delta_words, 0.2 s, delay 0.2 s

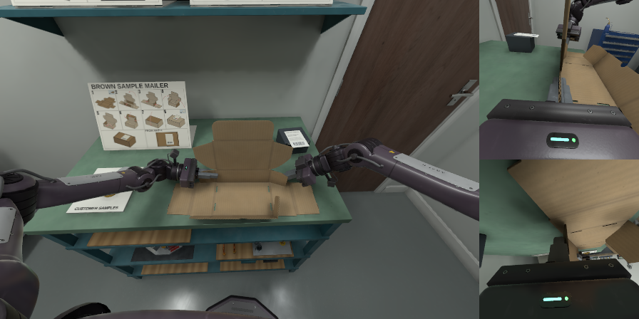R 168 534 419, -71 68 19, -28 -2 -96, 0. L -96 523 423, 98 17 4, 4 -1 -100, 3. Base. Head 6 46. Camera 577, 0 72 69, 100 0 0

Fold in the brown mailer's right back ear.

R left 27 up 2 near 30 tipnear 3 cw 18 tipright 8 L left 1 down 1 away 1 tipaway 0 close 3
